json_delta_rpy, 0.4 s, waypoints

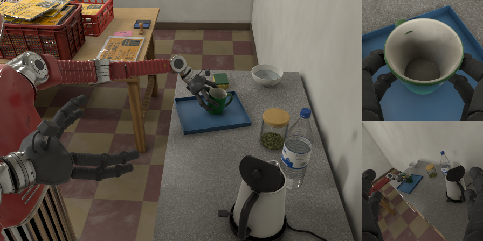R 389 -197 578, 58 79 -20, 72 -61 -32, 126, tips 18 -74 147, 18 74 147, -18 74 147, -18 -74 147. L 608 642 56, 73 -15 -67, -20 -98 0, 68, tips 19 43 146, 18 -41 146, -18 -41 146, -18 42 146. Camera 575 -693 1011, -7 78 -62, 100 7 -2

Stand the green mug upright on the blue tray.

{"right": {"position": {"x": -0.1, "y": -0.3, "z": 0.0}}, "left": {"position": {"x": -0.3, "y": -0.2, "z": 1.3}, "rotation": {"roll": 0.1, "pitch": 0.0, "yaw": 0.0}, "grip": 0.56, "thumb": {"thumb_x": 0.0, "thumb_y": 2.7, "thumb_z": 0.1}, "index": {"index_x": 0.0, "index_y": -1.1, "index_z": 0.7}, "middle": {"middle_x": 0.0, "middle_y": -1.9, "middle_z": -0.2}, "ring": {"ring_x": 0.0, "ring_y": 1.0, "ring_z": 0.0}}}
